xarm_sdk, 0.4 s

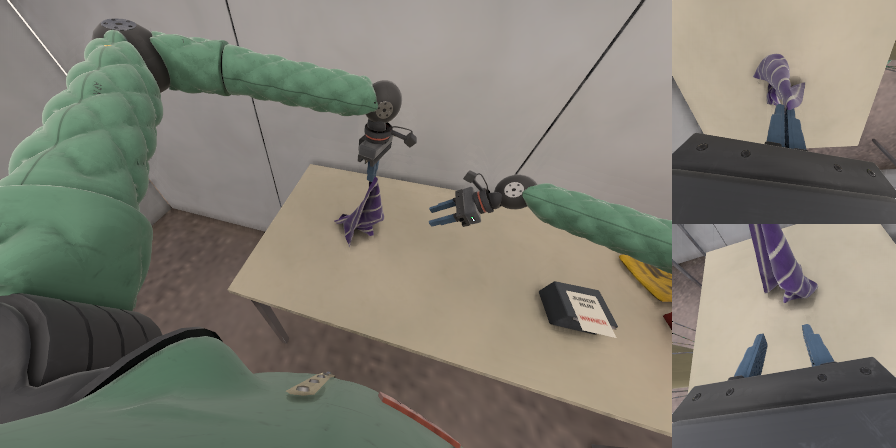R 689 -130 193, 0 75 -66, 100 0 0, 50. L 696 83 294, 0 0 -100, -96 29 0, 2. Base. Head 17 49. Camera 139 21 711, 62 20 -76, 29 -96 0
right.set_servo_cartesian([689.1, -129.8, 193.0, -179.7, -48.8, 89.9])
right.set_gripper_position(388)
left.set_servo_cartesian([696.4, 82.6, 294.5, 180.0, 0.1, -107.0])
left.set_gripper_position(15)
base.move(0.0, 0.0, 0.0)
head.move(17.2, 48.7)

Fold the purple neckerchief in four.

right.set_servo_cartesian([689.0, -129.6, 192.8, -179.8, -48.8, 89.9])
left.set_servo_cartesian([689.2, 78.8, 369.5, 179.8, 0.0, -107.0])
left.set_gripper_position(24)
head.move(17.0, 48.7)
